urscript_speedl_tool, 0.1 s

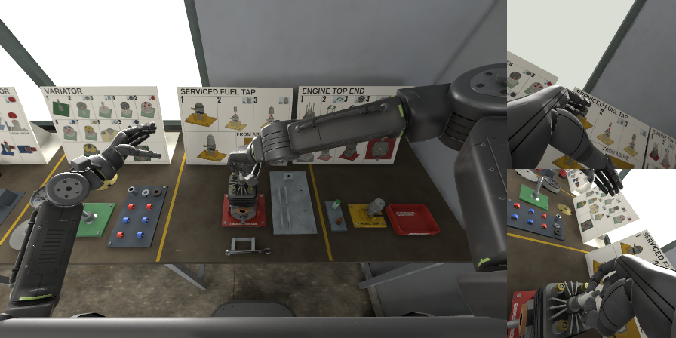R -32 459 327, 0 100 0, -77 0 64, 0, tips 12 30 90, 18 47 93, 5 37 60, -8 34 54, -18 33 48. L -255 375 376, 90 22 38, 35 17 -92, 81, tips 13 10 103, 18 -89 104, 3 -89 105, -11 -90 102, -24 -88 86. Base. Head 0 53. Camera 673, 0 80 60, 100 0 0

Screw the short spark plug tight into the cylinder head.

speedl(in_tool([0.000, 0.000, 0.000, 0.00, 0.00, 0.00]), a=5) # right
rq_move(254) # right
set_thumb([0.000, 0.000, 0.000]) # right
set_index([0.000, 0.000, 0.000]) # right
set_middle([0.000, 0.000, 0.000]) # right
set_ring([0.000, 0.000, 0.000]) # right
set_little([0.000, 0.000, 0.000]) # right
speedl(in_tool([0.000, 0.000, 0.000, 0.00, 0.00, 0.00]), a=5) # left
rq_move(0) # left
set_thumb([0.000, 0.000, 0.000]) # left
set_index([0.000, 0.000, 0.000]) # left
set_middle([0.000, 0.000, 0.000]) # left
set_ring([0.000, 0.000, 0.000]) # left
set_little([0.000, 0.000, 0.000]) # left
set_base([0.000, 0.000, 0.00])
set_head([0.00, 0.00])
